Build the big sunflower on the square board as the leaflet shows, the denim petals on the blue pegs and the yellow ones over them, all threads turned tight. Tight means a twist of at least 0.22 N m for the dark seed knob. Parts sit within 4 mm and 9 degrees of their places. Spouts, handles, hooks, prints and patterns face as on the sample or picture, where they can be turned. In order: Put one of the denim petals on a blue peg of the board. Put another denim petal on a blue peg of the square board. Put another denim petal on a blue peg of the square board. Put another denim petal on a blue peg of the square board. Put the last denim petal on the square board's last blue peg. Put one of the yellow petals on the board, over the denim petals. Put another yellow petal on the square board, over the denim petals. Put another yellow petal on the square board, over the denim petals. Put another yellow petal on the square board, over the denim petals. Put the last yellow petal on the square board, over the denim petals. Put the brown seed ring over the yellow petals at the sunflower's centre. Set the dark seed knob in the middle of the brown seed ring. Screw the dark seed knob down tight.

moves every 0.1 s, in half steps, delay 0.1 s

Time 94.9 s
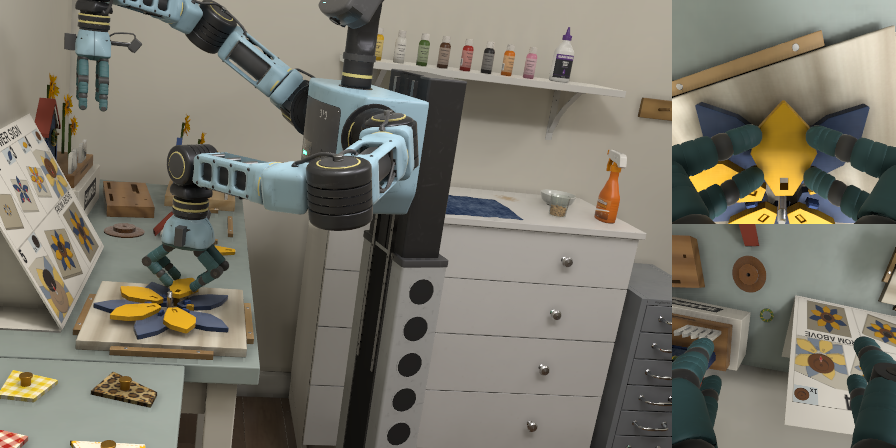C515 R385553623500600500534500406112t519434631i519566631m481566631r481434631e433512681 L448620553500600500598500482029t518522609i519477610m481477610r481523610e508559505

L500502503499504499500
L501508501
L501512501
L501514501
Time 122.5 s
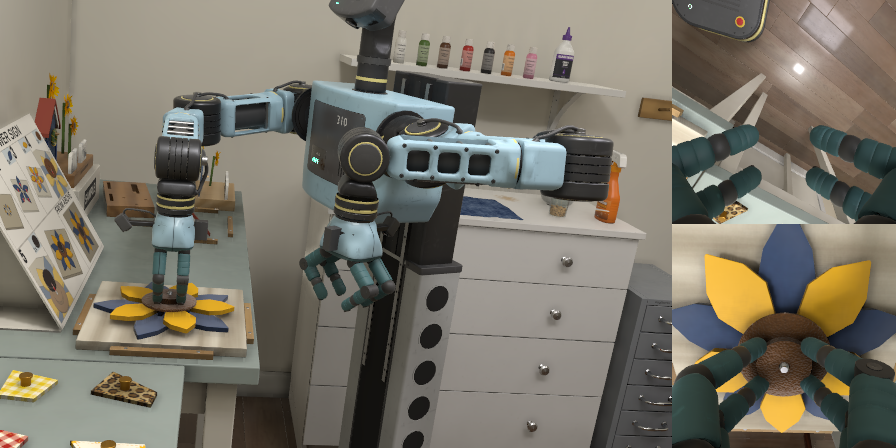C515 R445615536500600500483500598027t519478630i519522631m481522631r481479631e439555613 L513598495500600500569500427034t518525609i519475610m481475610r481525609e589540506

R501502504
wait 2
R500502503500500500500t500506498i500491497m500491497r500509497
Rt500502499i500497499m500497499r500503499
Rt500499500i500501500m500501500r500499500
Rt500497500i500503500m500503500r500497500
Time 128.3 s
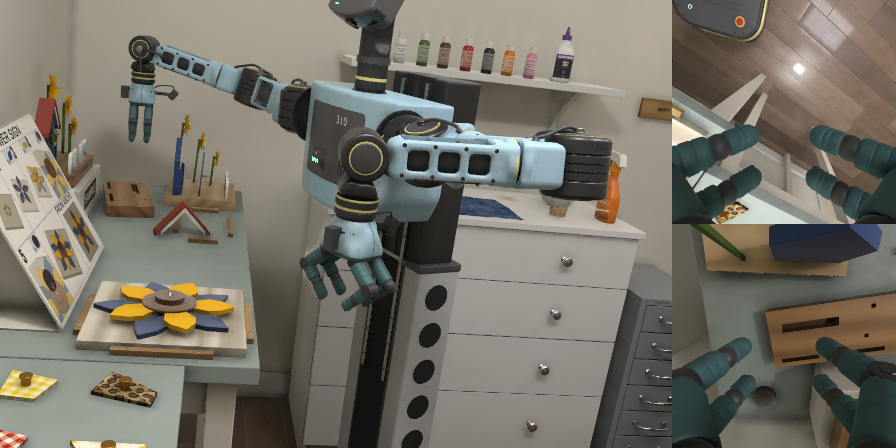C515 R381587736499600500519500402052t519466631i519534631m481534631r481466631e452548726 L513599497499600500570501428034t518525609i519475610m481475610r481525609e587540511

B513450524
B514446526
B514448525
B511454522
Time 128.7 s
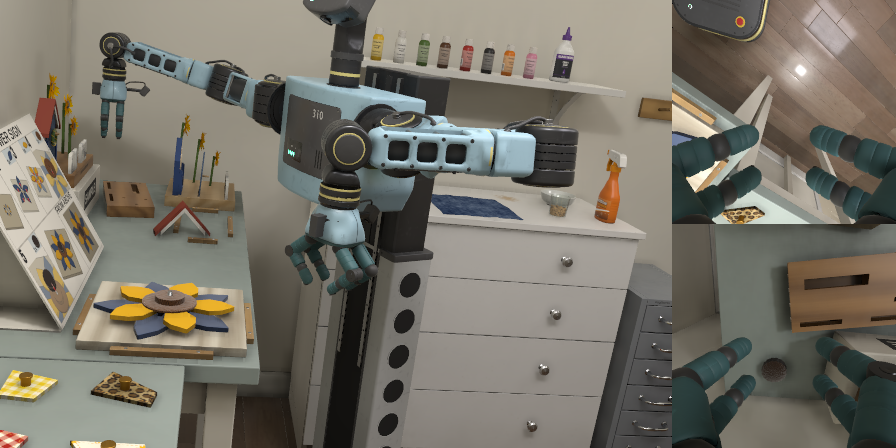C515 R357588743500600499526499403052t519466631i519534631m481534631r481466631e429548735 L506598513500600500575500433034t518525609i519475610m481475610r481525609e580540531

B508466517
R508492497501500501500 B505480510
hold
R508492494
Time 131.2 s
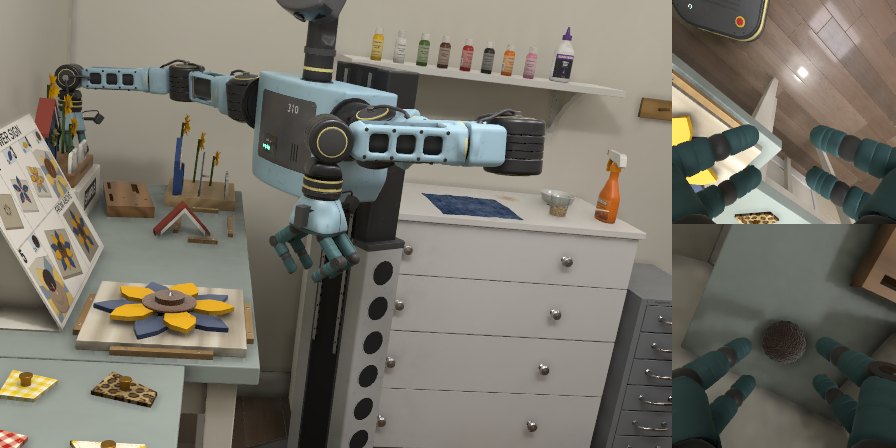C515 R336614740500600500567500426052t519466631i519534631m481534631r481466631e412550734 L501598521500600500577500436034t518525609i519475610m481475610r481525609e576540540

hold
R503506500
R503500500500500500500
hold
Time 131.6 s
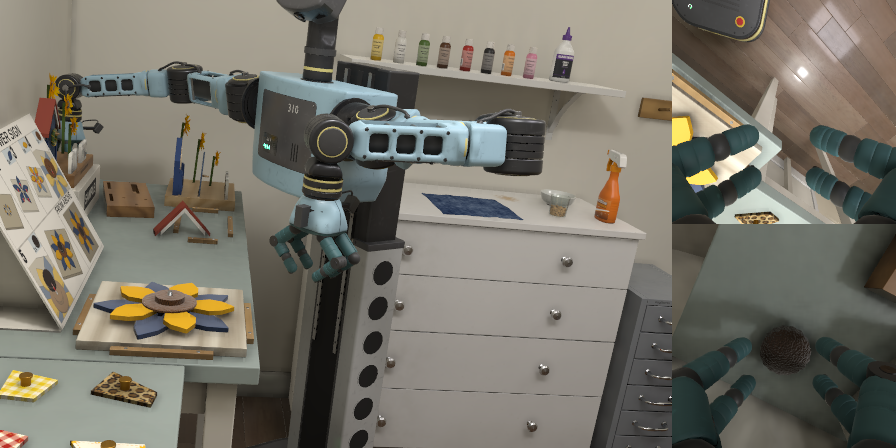C515 R336618740500600500567500426052t519466631i519534631m481534631r481466631e412551734 L502598521500600500577500436034t518525609i519475610m481475610r481525609e576540540

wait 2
R501504499
R503514497
R503526497
R503530497
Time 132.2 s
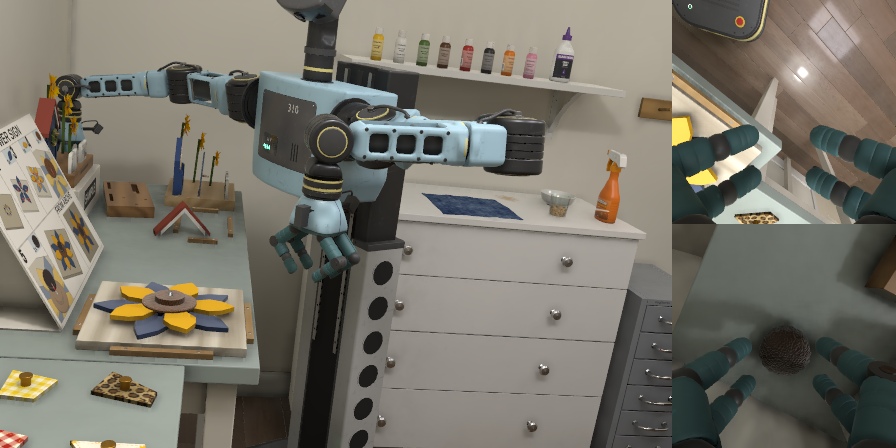C515 R336618740500600500567500426052t519466631i519534631m481534631r481466631e411551734 L502598521500600500577500436034t518525609i519475610m481475610r481525609e576540540

R501528499
R501522499
R501514499t500511501i500489500m500489500r500511500
Rt500512501i500488500m500488500r500512500
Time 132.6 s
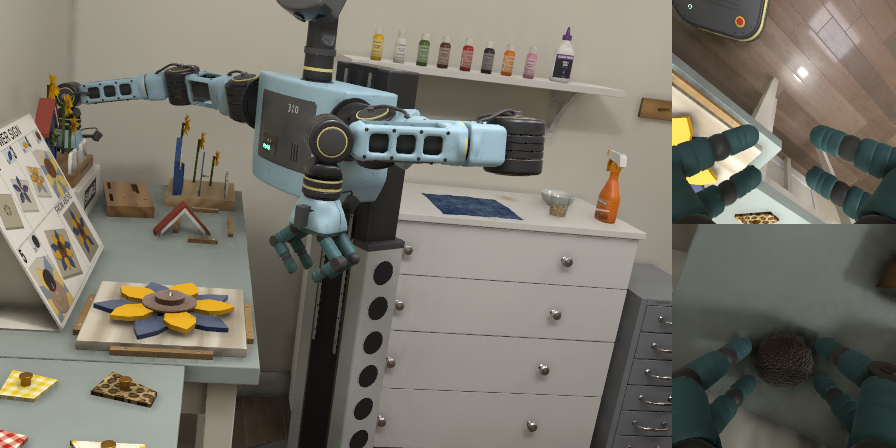C515 R336624740500600500567500426051t519466631i519534631m481534631r481466631e410552733 L502598521500600500577500436034t518525609i519475610m481475610r481525609e576540540

Rt500508500i500492500m500492500r500508500
Rt500504499i500493499m500493499r500507499
Rt500507497i500487496m500487496r500513496
Rt500512496i500479493m500480493r500520493
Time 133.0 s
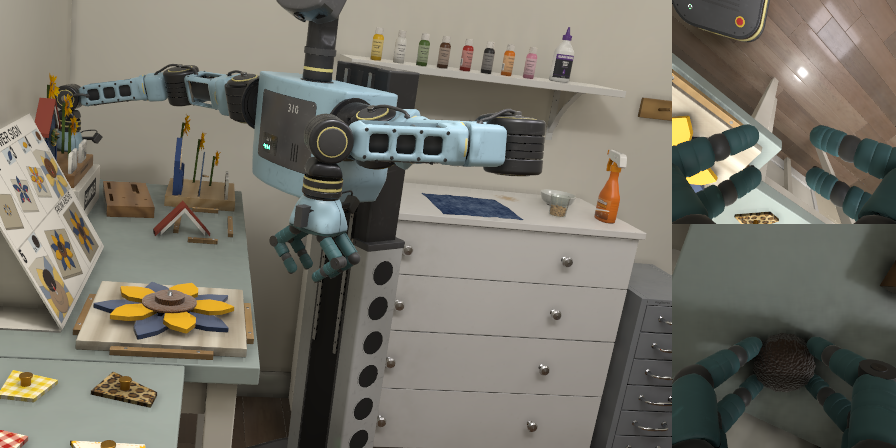C515 R336624740500600500567500426035t519475631i519526631m481526631r481474631e410552733 L502598521500600500577500436034t518525609i519475610m481475610r481525609e576540540

Rm500480493r500520493
Rt499507498i500487496m500487496r500513496
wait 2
R504478501
R504454501500498500500
R513416501500492500500
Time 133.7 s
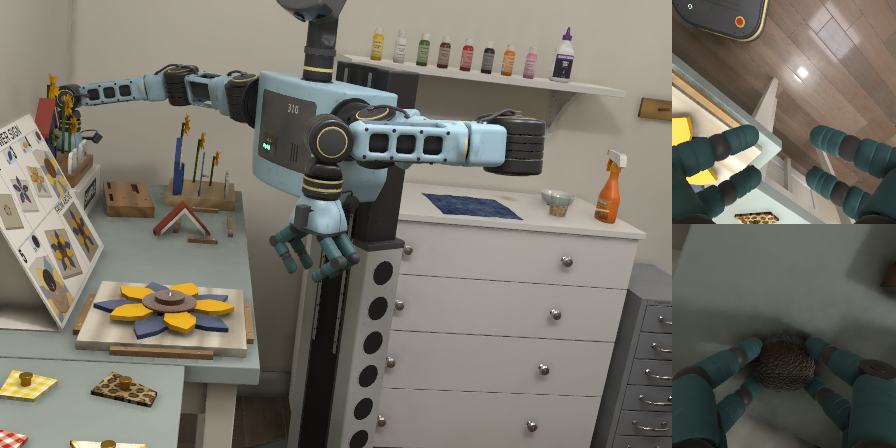C515 R336623740500600500567500426033t519475630i519525631m481524631r481475631e411551734 L501598521500600500577500436034t518525609i519475610m481475610r481525609e576540540

R524384501500484500500
R550362504500470500500t500509498i500485496m500485496r500515496
R576356505500454500500t500510497i500483495m500483495r500517495
R603366503500432500500t500512497i500481494m500481494r500519494
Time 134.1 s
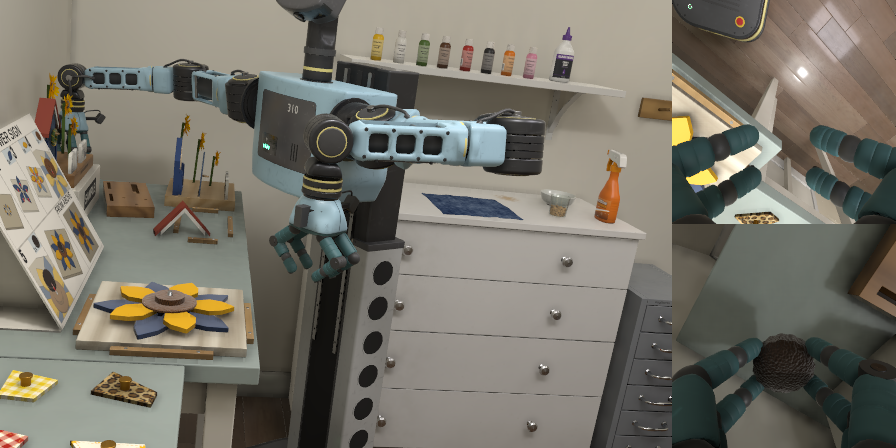C515 R339608740500600500573500431033t519475630i519525631m481524631r481475631e416549737 L502598521500600500577500436034t518525609i519475610m481475610r481525609e576540540

R622384499500416500500e602490553
R630408493501404499500
R630430484500398497500e608484535
R621452473500394497500e604470526
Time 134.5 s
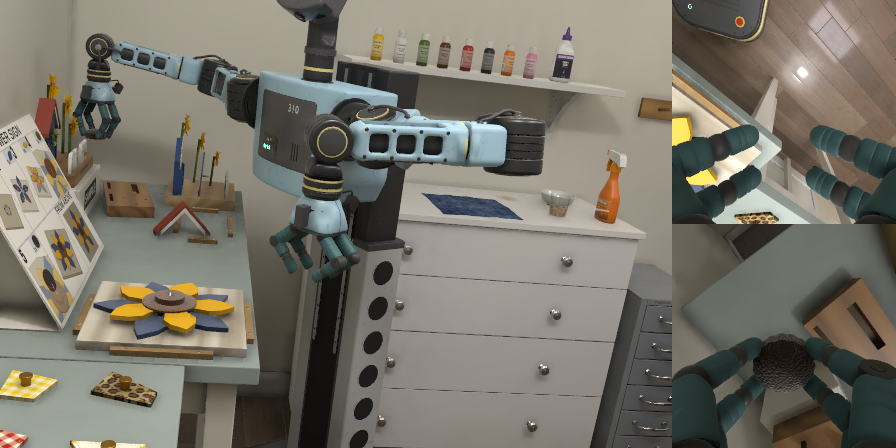C515 R359587740498600501596502473033t519476630i519525631m481524631r481475631e437546748 L502598521500600500577500436034t518525609i519475610m481475610r481525609e576540540

R611466463499394496500e594462516
R600478452499392496500e585456507
R590486442499394496500e576472505
R580492433499394499500e555488501
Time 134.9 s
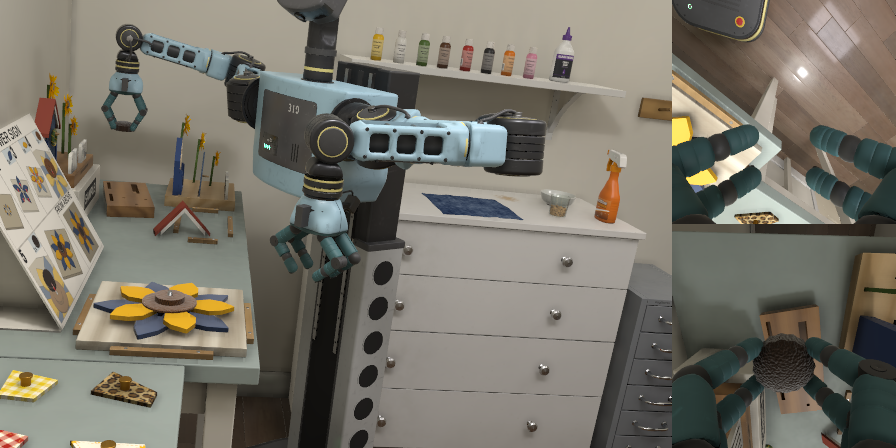C515 R376581734499600501595501531033t519476630i519525631m481524631r481475631e452540750 L502598521500600500577500436034t518525609i519475610m481475610r481525609e576540540

R568498424499394499500e540508502
R557502413499392499500
R546506405497392497500
R534510394497394497500
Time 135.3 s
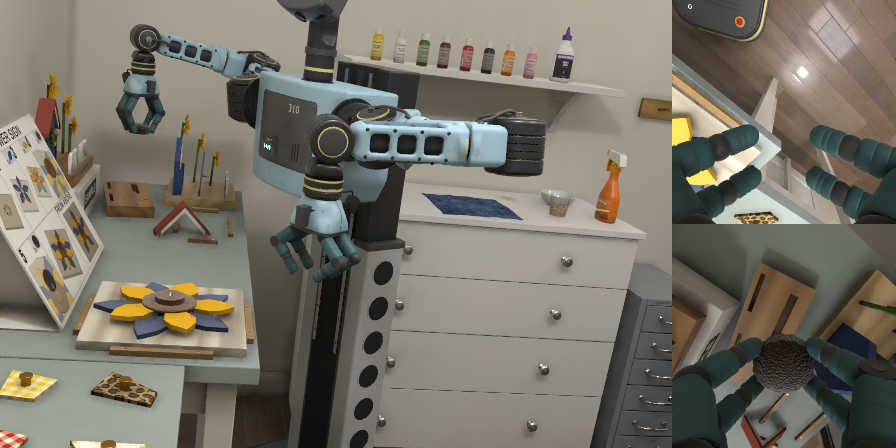C515 R387581722499600501561500579033t519476630i519525631m481524631r481475631e457541750 L502598521500600500577500436034t518525609i519475610m481475610r481525609e576540540

R526514385499394499500
R514522374499394499500e431514497
R504530367499394499500e407514490
R494544366499400499500e389514482
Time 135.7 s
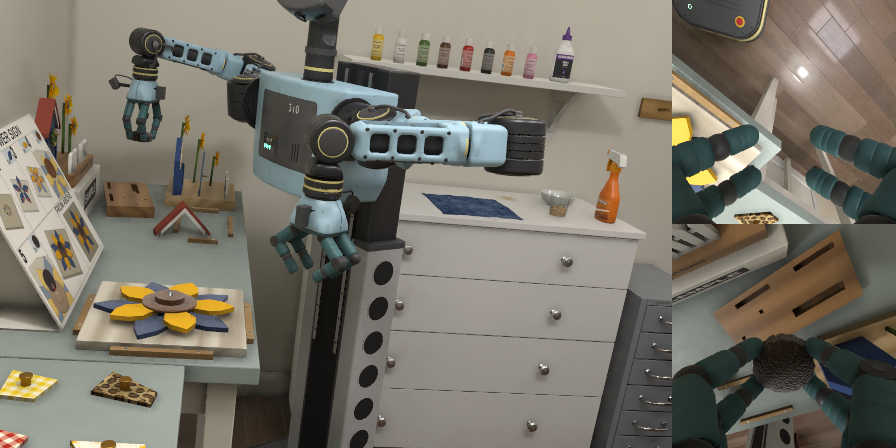C515 R391583703499600501507499600033t519476630i519525631m481524631r481475631e447543750 L502598521500600500577500436034t518525609i519475610m481475610r481525609e576540540

R489556374499410499500
R489560403499432499500
R494558438499456499500
R498540467
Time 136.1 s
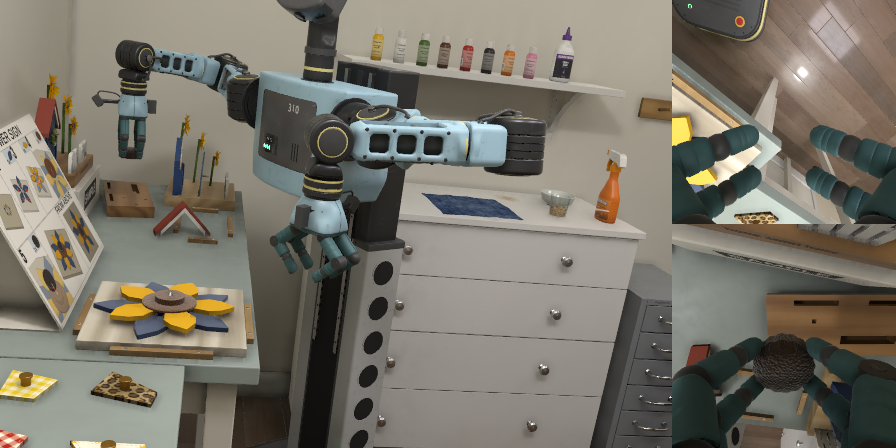C515 R389592684500600501461499592033t519476630i519525631m481524631r481475631e432544746 L502598520500600500577500436034t518525609i519475610m481475610r481525609e576540540

R503522489497492500500
hold
Rt500507498i500487496m500488496r500513496
hold
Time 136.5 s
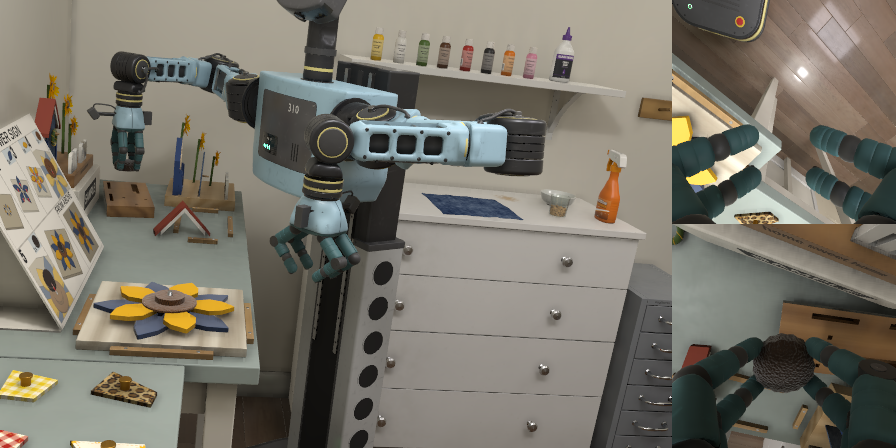C515 R389595682500600500455500589033t519476630i519525631m481524631r481475631e431544745 L502598521500600500577500436034t518525609i519475610m481475610r481525609e576540540

hold
B500503502
B502511510
B503524520
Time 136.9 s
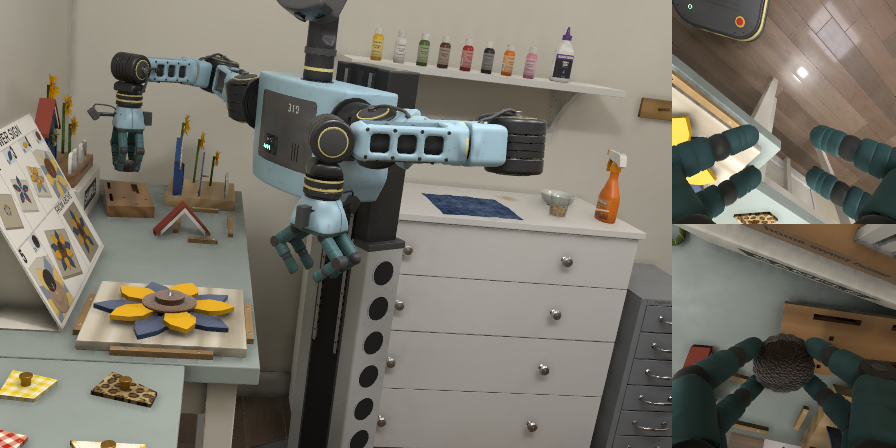C515 R389596680500600500454500589033t519475630i519525631m481524631r481475631e431544743 L503598520500600500578500437034t518525609i519475610m481475610r481525609e577540539

R504496493 B505537531
B506548540
B507556548
B506561552
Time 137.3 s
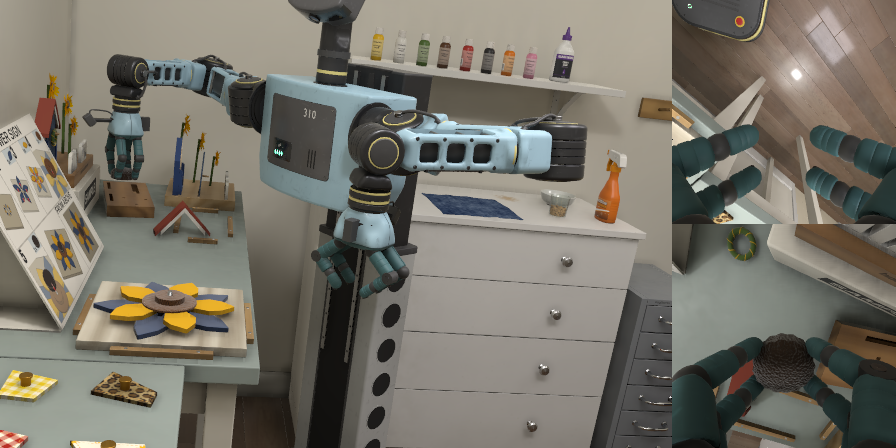C515 R395595650500600500445500584033t519475630i519525631m481524631r481475631e429544718 L526598503500600500584500446034t518525609i519475610m481475610r481525609e598540532

B506563554
B507563553
B507560551
B506554546
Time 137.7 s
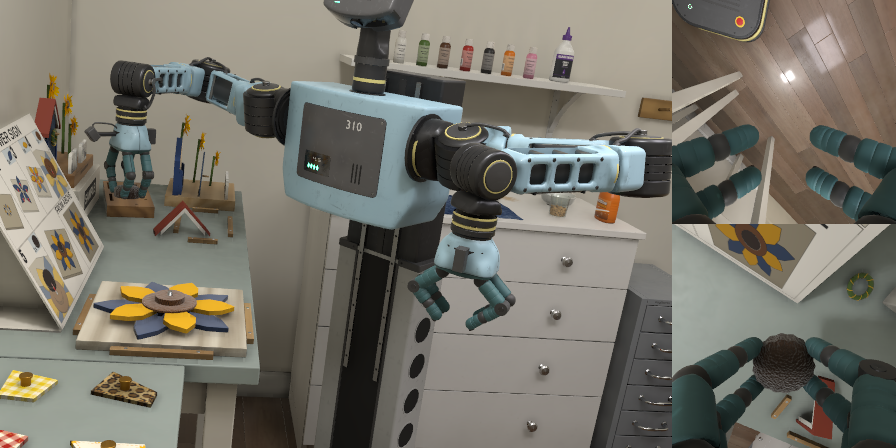C515 R409595611500600500433500574033t519475630i519525631m481524631r481475631e433544684 L561598486500600500591500460034t518525609i519475610m481475610r481525609e627540525

B505545539
B504535529
B503522519
B501509508
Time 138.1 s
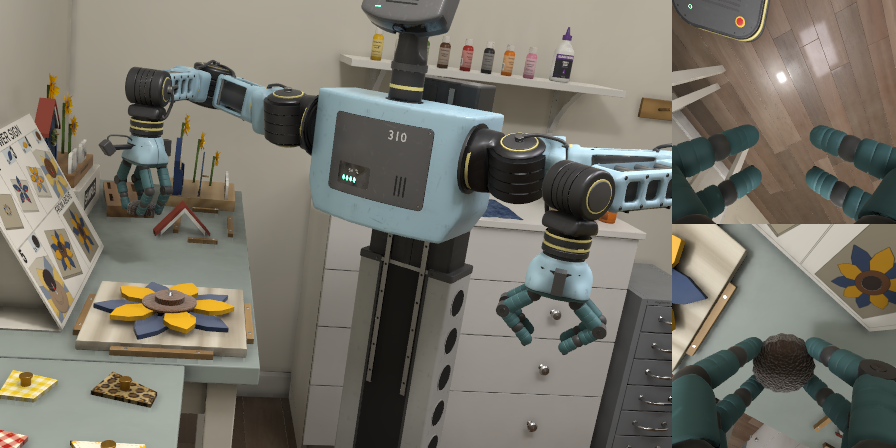C515 R421595590500600500427500568033t519475630i519525631m481524631r481475631e436544666 L583598478500600500595500468034t518525609i519475610m481475610r481525609e643540524

hold
hold
hold
hold
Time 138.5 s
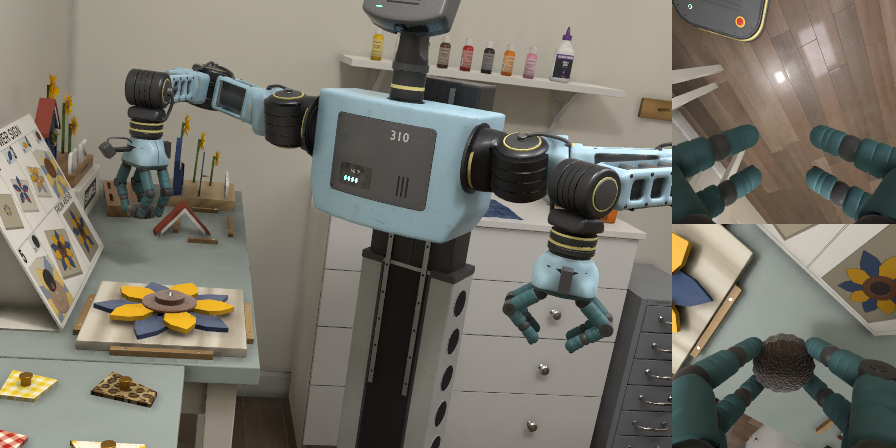C515 R420596589500600500426500568033t519475630i519525631m481524631r481475631e437544663 L583598479500600500595500468034t518525609i519475610m481475610r481525609e646540523

hold
hold
hold
hold
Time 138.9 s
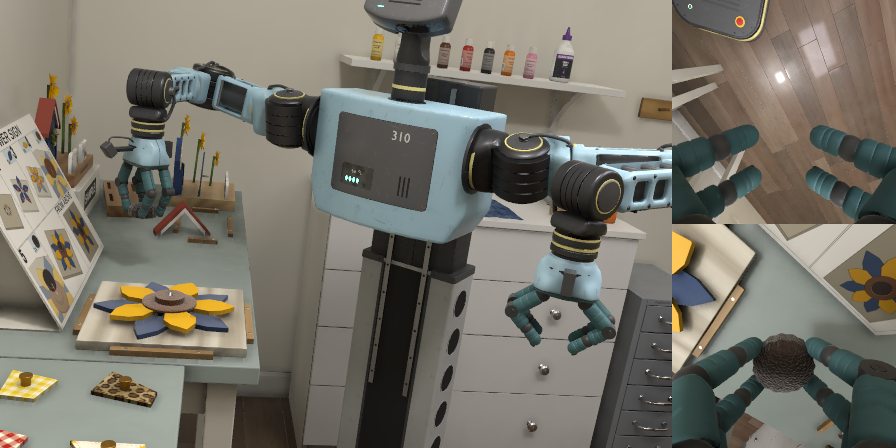C515 R421595589500600500426500568033t519475630i519525631m481524631r481475631e437544663 L584598478500600500595500468034t518525609i519475610m481475610r481525609e646540523

R504502493500490500500
R511502483500476500500
R519506466500452500500
R525508452500432500500
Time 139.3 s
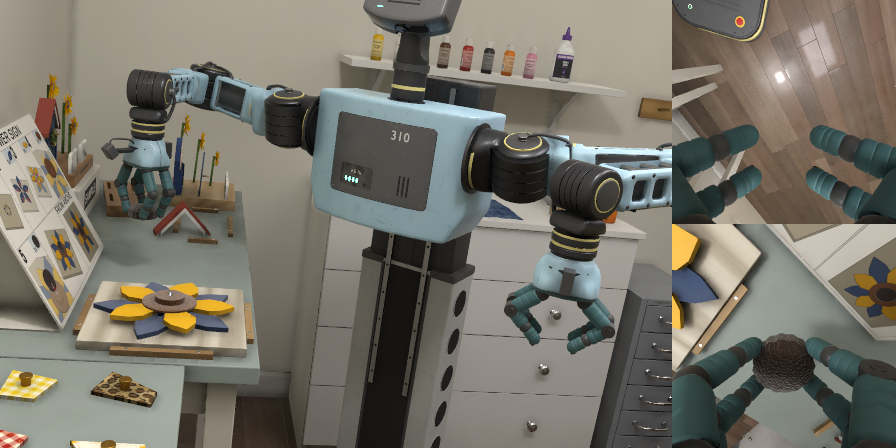C515 R422596587500600500422500562033t519475630i519525631m481524631r481475631e436544662 L584598479500600500595500468034t518525609i519475610m481475610r481525609e646540523

R530512437500416500500
R533512429500406500500t499509498i500485496m500486496r500516495
R536514426499402499500t499510497i500483495m500484495r500518494
R537514425499398499500t499512497i500481494m500482494r500520494
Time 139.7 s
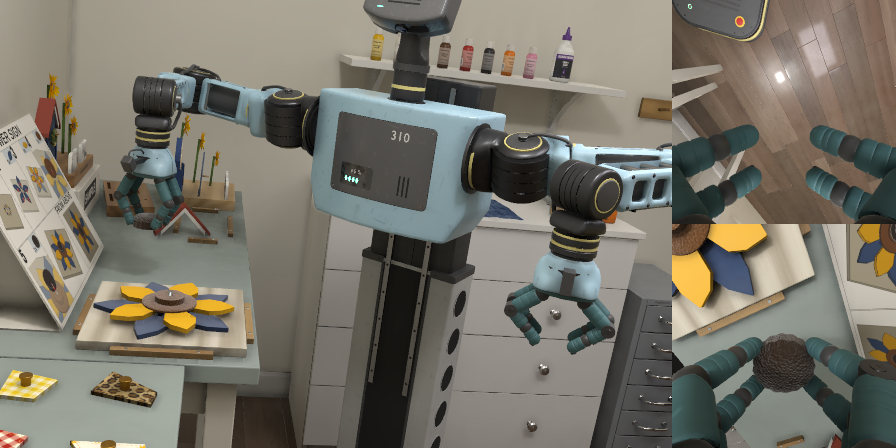C515 R427598575500600501401500513033t519476630i519525631m481524631r481475631e427547651 L584598478500600500595500468034t518525609i519475610m481475610r481525609e646540523

R539514426499398499500
R536514426497398500500t500511497
R536514426497398500500r500519494
R536514426497398500500e471520410
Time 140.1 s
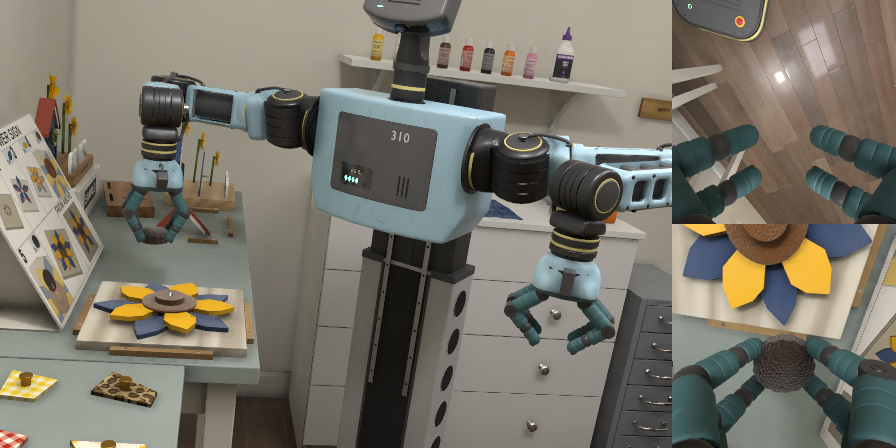C515 R433601563500600500410500457033t519476630i519525631m481524631r481476631e420551638 L584598478500600500595500468034t518525609i519475610m481475610r481525609e646540523

R539514426500398500500
R537516425500398500500
R539518426500398500500
R536520426499400499500
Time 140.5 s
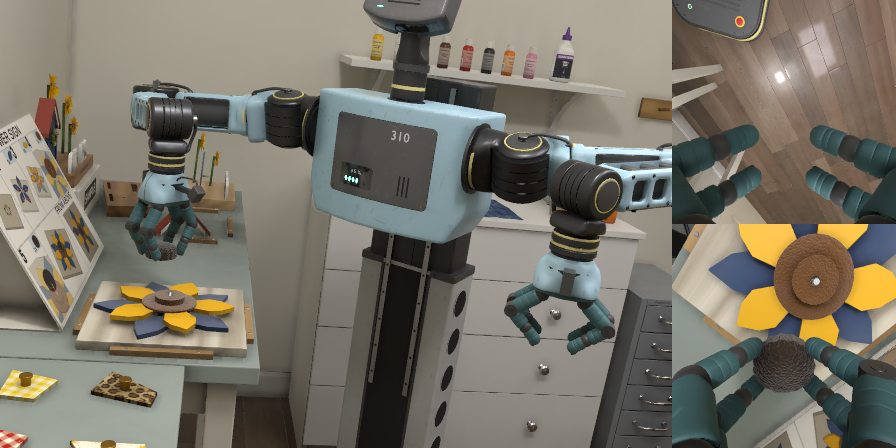C515 R439603550500600501448501414033t519476630i519525631m481524631r481476631e416555622 L584598478500600500595500468034t518525609i519475610m481475610r481525609e646540523

R535524430499404499500
R532528436497412500500
R526532450497430500500
R518532467497452500500
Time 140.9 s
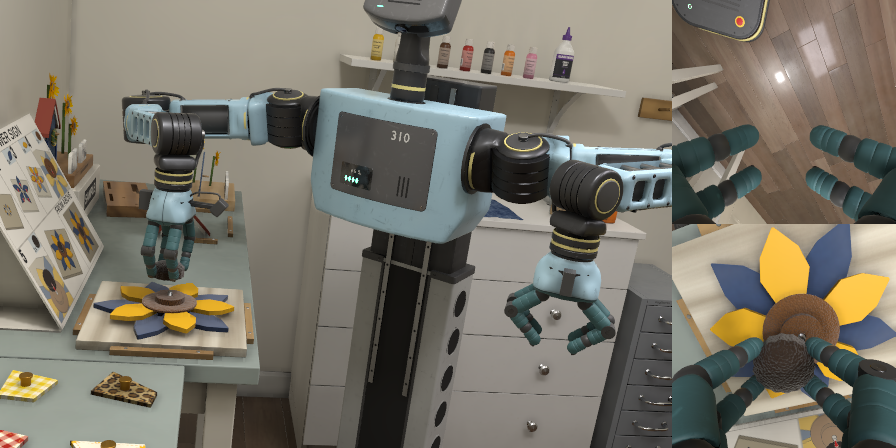C515 R443607540500600501492501400033t519476630i519525631m481524631r481476631e415558612 L584598478500600500595500468034t518525609i519475610m481475610r481525609e646540523

R510524484500474500500
Rt499509497i501484495m501485495r501516495
Rt499507498i501487496m501488496r501513496
hold
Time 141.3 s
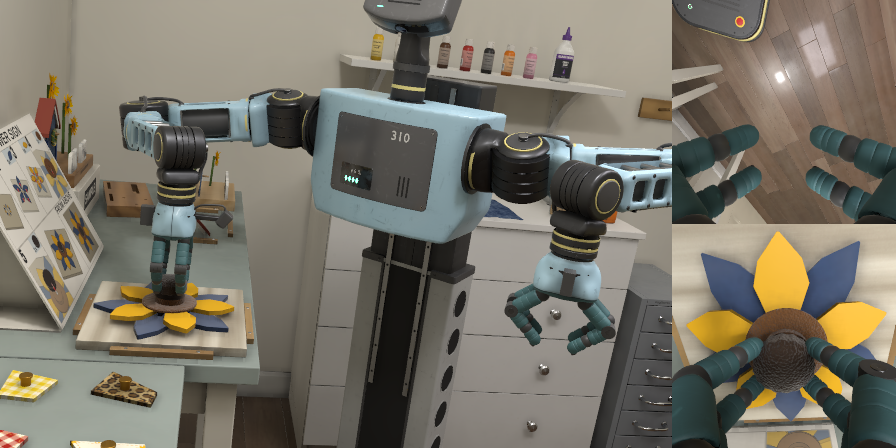C515 R445611537500600501508501400033t519476630i519525631m481524631r481475631e416560607 L584598478500600500595500468034t518525609i519475610m481475610r481525609e646540524

R500500503497500500500m501487497
hold
hold
R501498501500500500500
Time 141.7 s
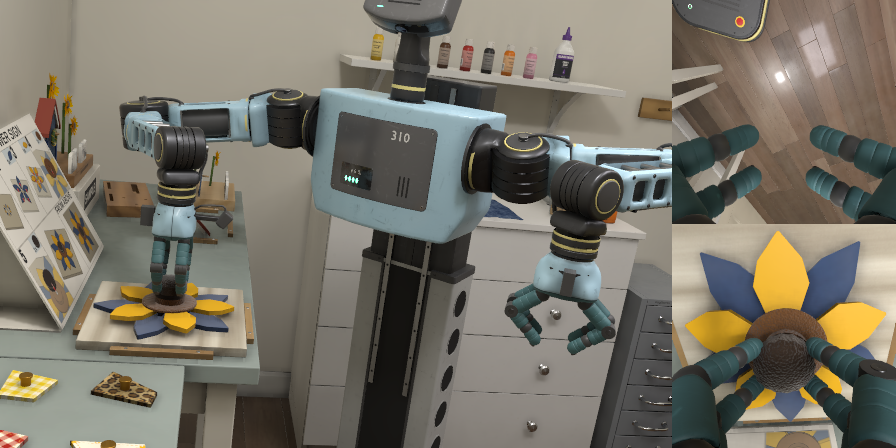C515 R445611537500600500508500400033t519476630i519525631m481525631r481475631e416560608 L584598478500600500595500468034t518525609i519475610m481475610r481525609e646540524

hold
hold
R500500503
hold
hold
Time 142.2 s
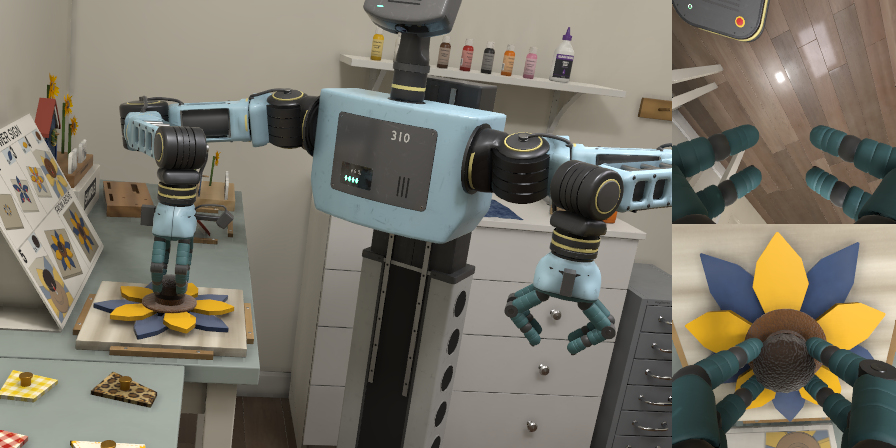C515 R445611537500600500508500400033t519476630i519525631m481525631r481475631e416560607 L584598478500600500595500468034t518525609i519475610m481475610r481525609e646540524

R499500501
R500500500
R500502500
R500504500
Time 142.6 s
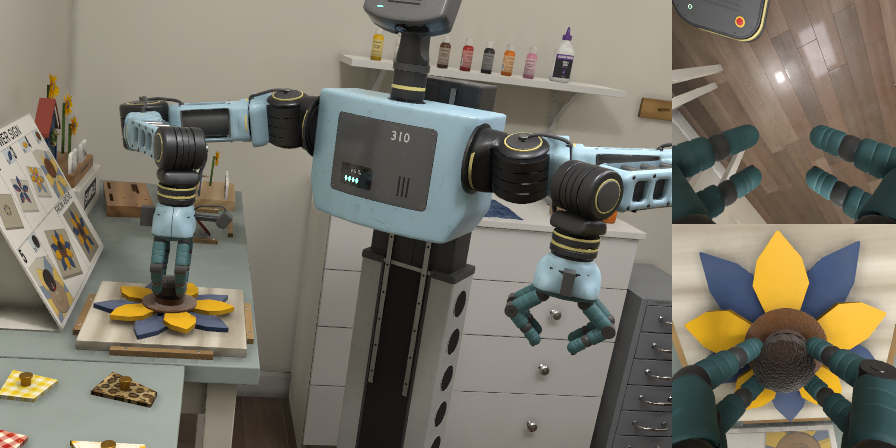C515 R445611537500600500508500400033t519476630i519525631m481525631r481475631e416560607 L584598478500600500595500468034t518525609i519475610m481475610r481525609e646540524

R501506501
R500506503
R500504503
Rt500508498i500486496m500486496r500514496
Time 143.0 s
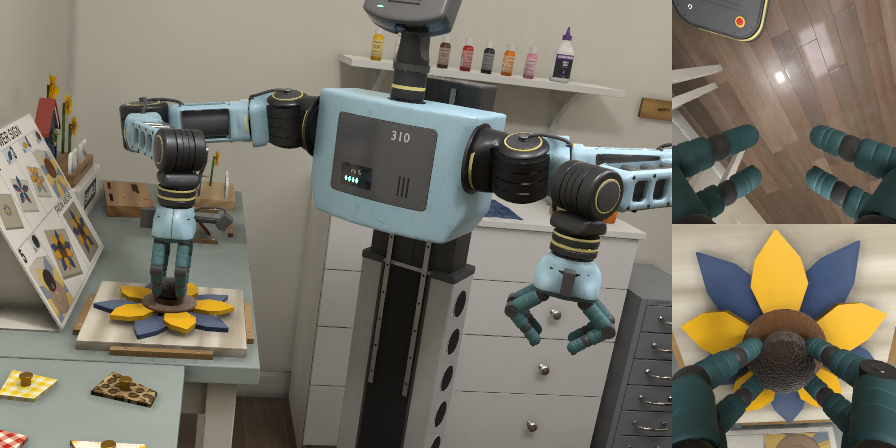C515 R445612536500600500508500400033t519475630i519525631m481525631r481475631e416560607 L584598478500600500595500468034t518525609i519475610m481475610r481525609e646540524

Rt500509498i500484495m500484495r500516495
Rt500511497i500482494m500482494r500518494
Ri500481494m500481494r500519494
hold
R500504503500526500500
R500504503500570500500
R500504503500612500500
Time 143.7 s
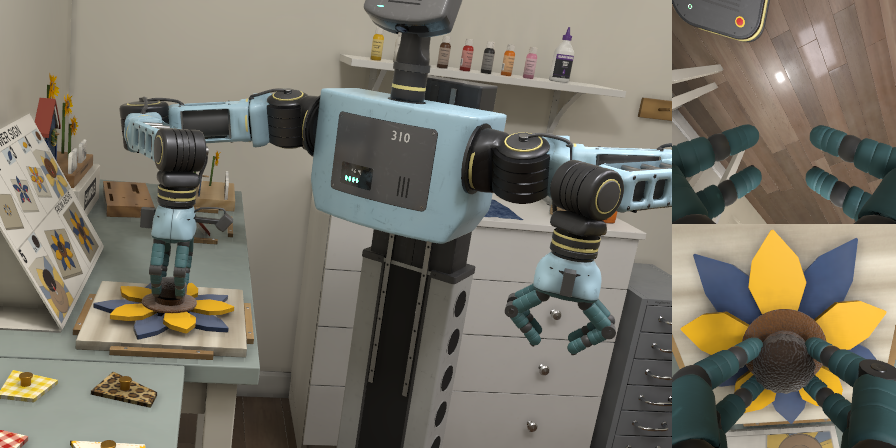C515 R445612536500600500502500400033t519476630i519525630m481524631r481475631e416560607 L584598478500600500595500468034t518525609i519475610m481475610r481525609e646540523

R500504503500636500500
R500504503500646500500
R500504503500648500500
R500504503500648500500
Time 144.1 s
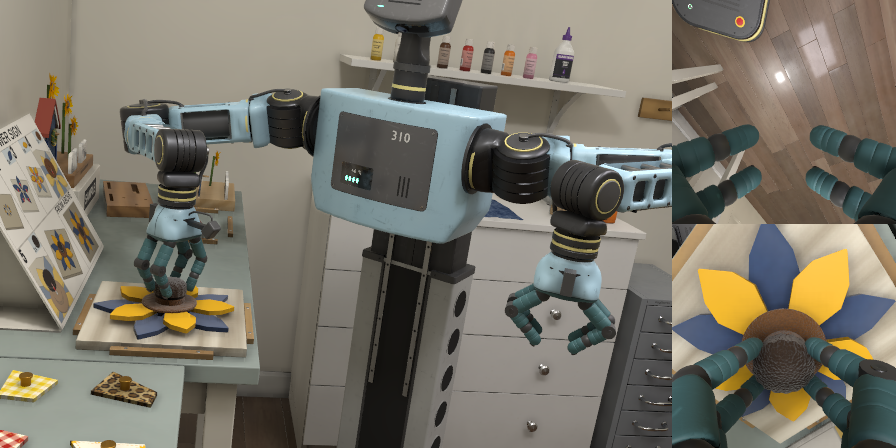C515 R445612536499600500435500424033t519476630i519525630m481524631r481475631e416561607 L584598478500600500595500468034t518525609i519475610m481475610r481525609e646540523

R500504503500648500500
R500504503500648500500
R500504503500650500500e500502500
R500504503500650500500
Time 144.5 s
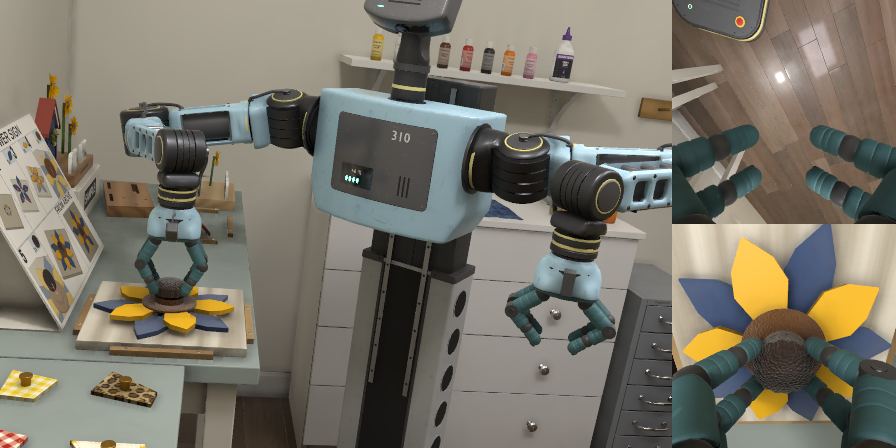C515 R445612536500600500400500507033t519476630i519525630m481524631r481475631e416563607 L584598478500600500595500468034t518525609i519475610m481475610r481525609e646540523

R500504503500650500500
R500504503500648500500
R500504503500648500500
R500504503500648500500
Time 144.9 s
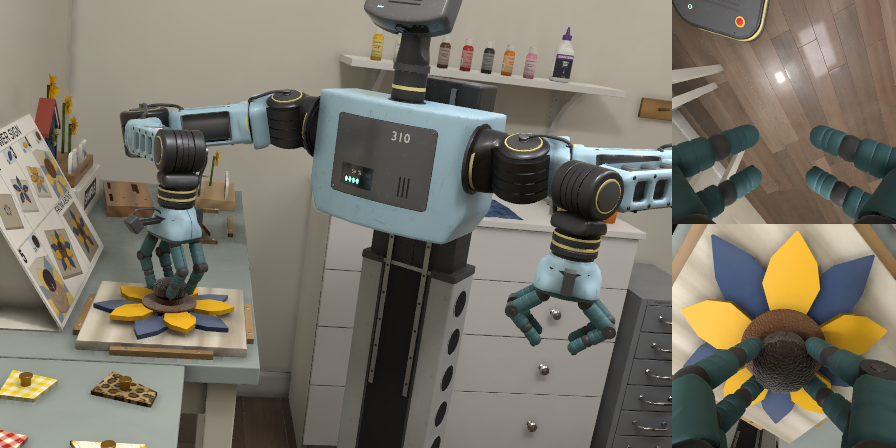C515 R445612536500600500430500572033t519476630i519525630m481524631r481475631e417563607 L584598478500600500595500468034t518525609i519475610m481475610r481525609e646540523

R500504503500650500500
R500504503500650500500
R500504503500650500500
R500504503501648501500
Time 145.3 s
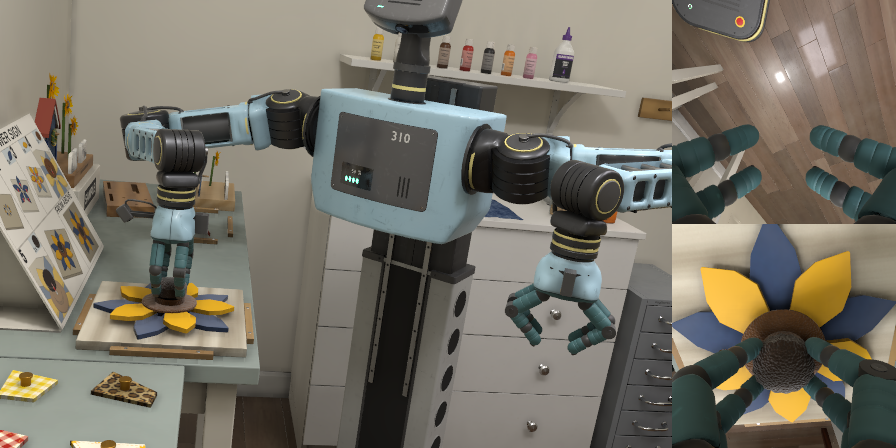C515 R445612536500600500516500599033t519476630i519525630m481524631r481475631e417565607 L584598478500600500595500468034t518525609i519475610m481475610r481525609e646540523

R500504503501648501500
R500504503501648501500
R500504503500650500500e501504501
R500504503500650500500
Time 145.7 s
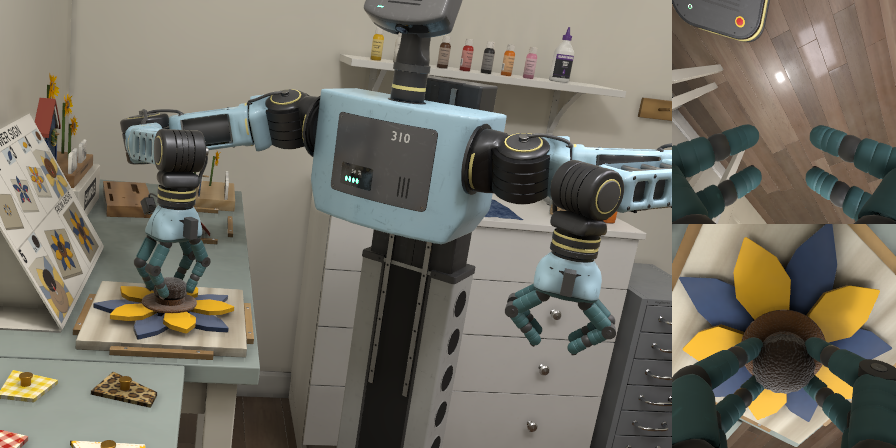C515 R445612536500600500584500555033t519476630i519525630m481524631r481475631e417567607 L584598478500600500595500468034t518525609i519475610m481475610r481525609e646540523

R500504503500650500500
R500504503500648500500
R500504503500648500500
R500504503500632500500t500506499i500490498m500491498r500510498
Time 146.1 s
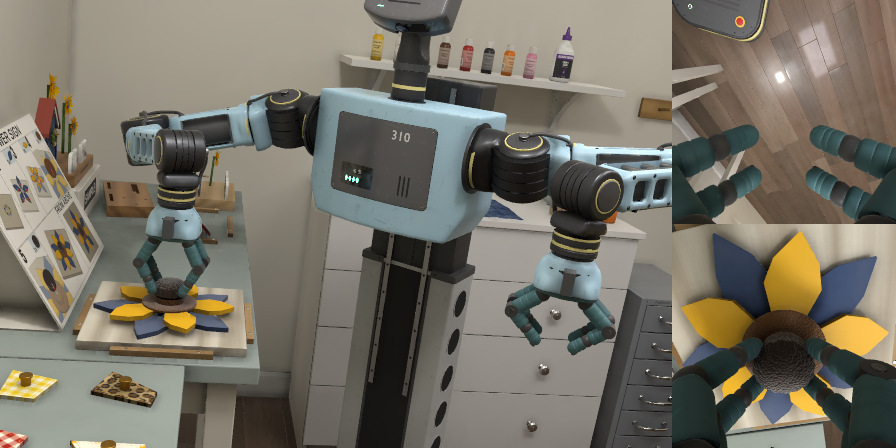C515 R445612536500600499599500485033t519476630i519525630m481524631r481475631e417567607 L584598478500600500595500468034t518525609i519475610m481475610r481525609e646540523

R500504503501604499500t500499500i500500501m500499500r500500499
R500504503501568499500t500498500i500502500m500502500r500498500
Rt500496500i500504500m500504500r500496500
Rt500496500i500504499m500504500r500496500
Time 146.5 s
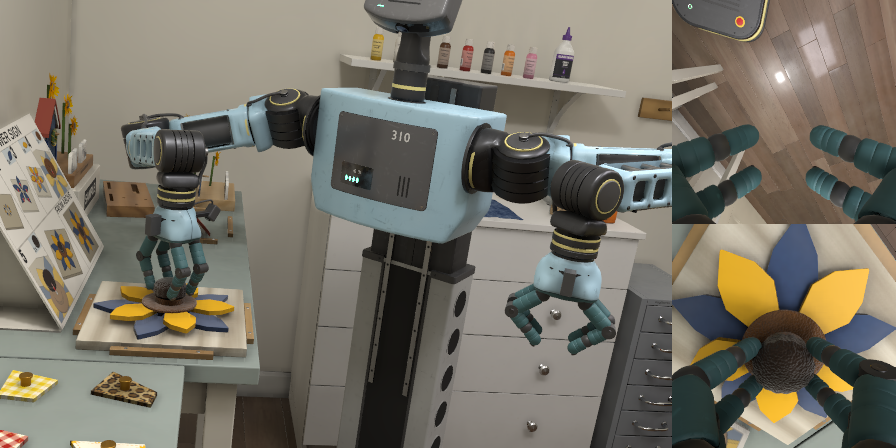C515 R445613536500600500575500434038t519473630i519527631m481527631r481473631e418569607 L584598478500600500595500468034t518525609i519475610m481475610r481525609e646540523

hold
Ri500502500m500503500r500497500
Rt500499500i500502500
R500498503499494501500t500499500m500502500
R500498503499454501500t500499501i500501501
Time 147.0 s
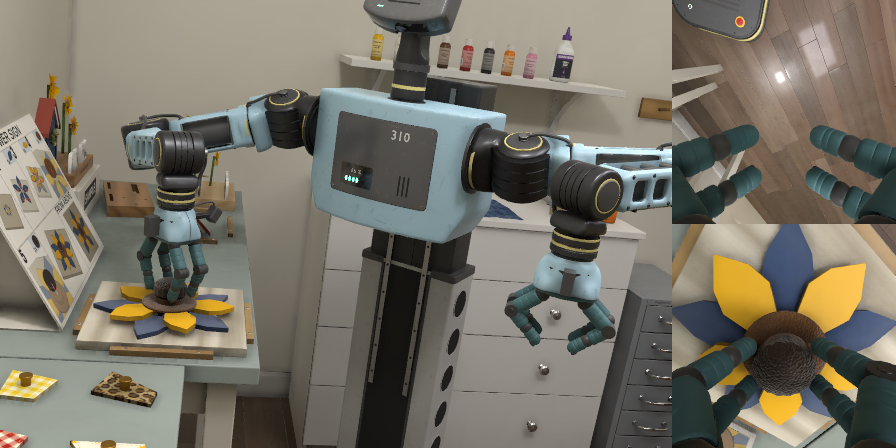C515 R445613537501600500574500432044t519470630i519530630m481530631r481470631e418569607 L584598478500600500595500468034t518525609i519475610m481475610r481525609e646540524

R500500503500410500500t500499501i500501501
R500500503500374500500
R499500501500358500500
R499498501500354500500
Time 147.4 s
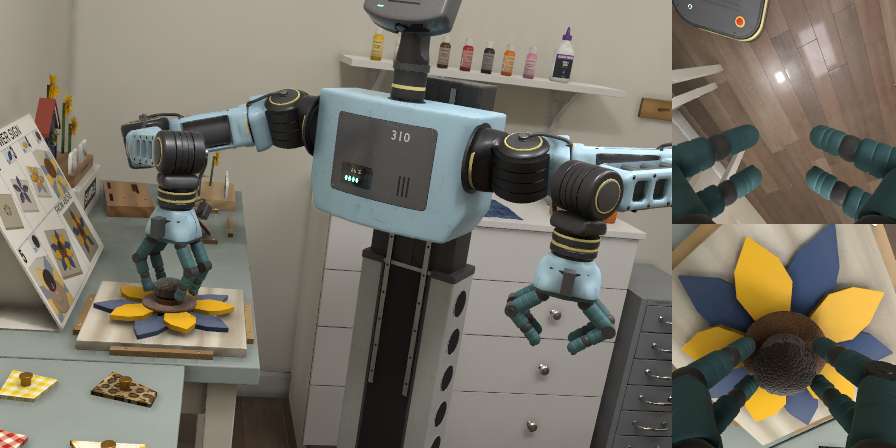C515 R445613537500600500597500475046t519469631i519531631m481531631r481469631e418568607 L584598478500600500595500468034t518525609i519475610m481475610r481525609e646540524

R500498503500352500500
R500498503500352500500
R501500501500350500500
R501500501500352500500
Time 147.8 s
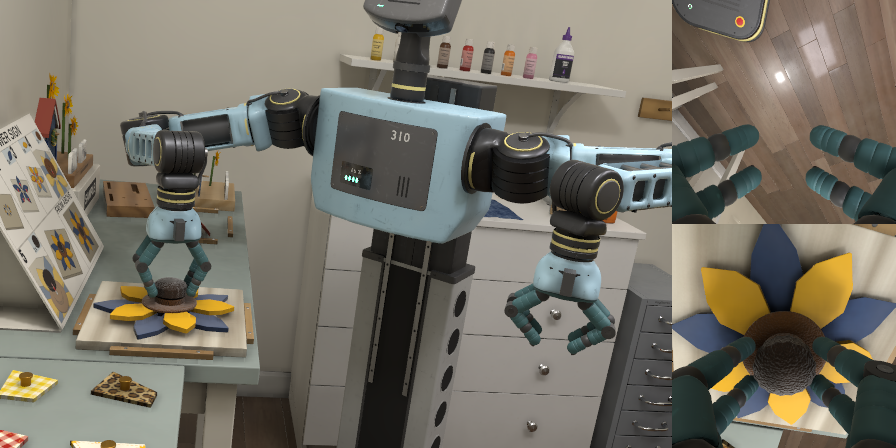C515 R445613537500600500584500554046t519469631i519531631m481531631r481469631e417567607 L584598478500600500595500468034t518525609i519475610m481475610r481525609e646540523

R501500501500352500500
R500498503499352499500
R500498503499352499500
R500498503499352499500
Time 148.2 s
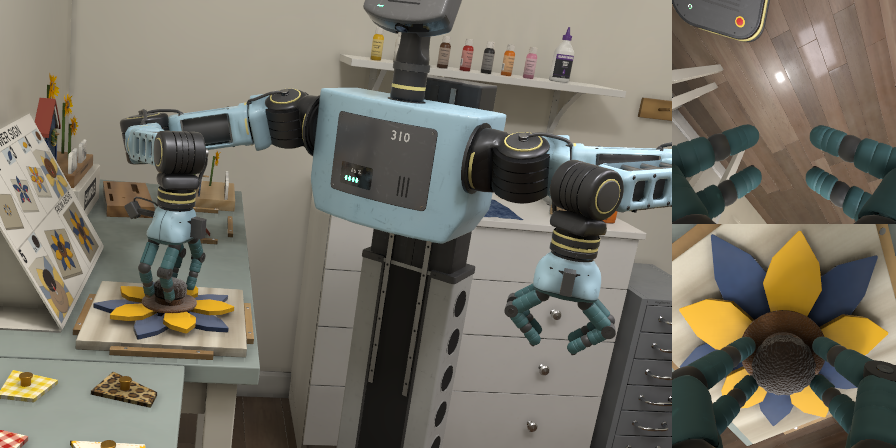C515 R445613536500600500516500599046t519469631i519531631m481531631r481469631e417566607 L584598478500600500595500468034t518525609i519475610m481475610r481525609e646540524

R500500503500352500500
R500500503500352500500
R499498501500350500500
R499498501499350499500
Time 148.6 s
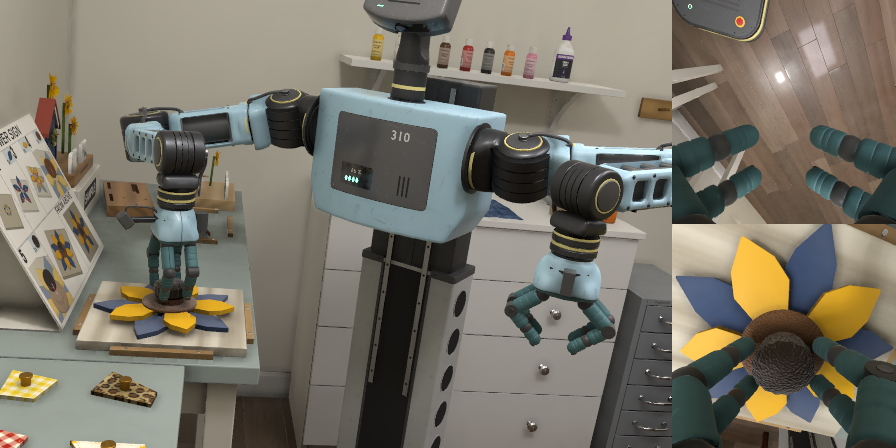C515 R445613537500600501446499584046t519469631i519531631m481531631r481469631e417565607 L584598478500600500595500468034t518525609i519475610m481475610r481525609e646540524

R500498503499352499500
R500500503499352499500
R501500501500352500500
R501498501500352500500
